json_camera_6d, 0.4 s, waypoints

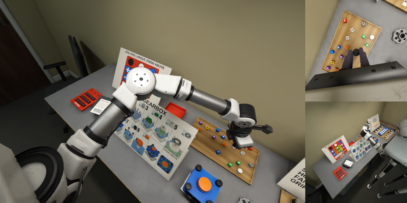R 380 189 622, 32 64 70, 1 74 -68, 20. Base. Camera 727, 2 -67 -74
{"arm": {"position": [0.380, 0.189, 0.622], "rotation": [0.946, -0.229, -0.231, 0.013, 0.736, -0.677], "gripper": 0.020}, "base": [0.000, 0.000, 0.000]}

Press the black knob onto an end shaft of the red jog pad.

{"arm": {"position": [0.276, 0.061, 0.656], "rotation": [0.875, -0.484, 0.000, 0.381, 0.687, -0.620], "gripper": 0.012}, "base": [0.000, 0.000, 0.000]}
